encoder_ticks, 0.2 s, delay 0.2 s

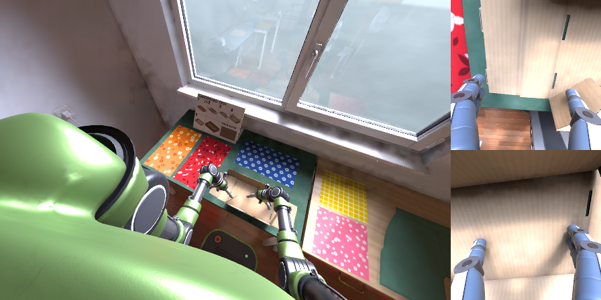R joints -18 3 68 43 -64 91, 436 -38 17, 0 0 -100, 0 -100 0, 126, tips 0 -75 146, 12 74 147, -12 74 147. L joints 11 -9 87 39 -87 74, 379 206 47, 0 0 -100, 0 -100 0, 126, tips 0 75 146, 12 -74 147, -12 -74 147. Torso joints 775. Base. Camera 94 32 1010, 50 25 -83, 45 -89 0
1849,2087,2820,2534,1317,3082,126,0,-75,146,12,74,147,-12,74,147,2170,1945,3032,2495,1054,2885,126,0,75,146,12,-74,147,-12,-74,147,775,0,0,2048

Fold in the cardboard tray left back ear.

1849,2091,2805,2538,1324,3074,117,0,-72,146,12,71,148,-12,69,148,2250,2037,2974,2476,978,2845,126,0,75,146,12,-73,146,-12,-73,147,775,0,0,2048
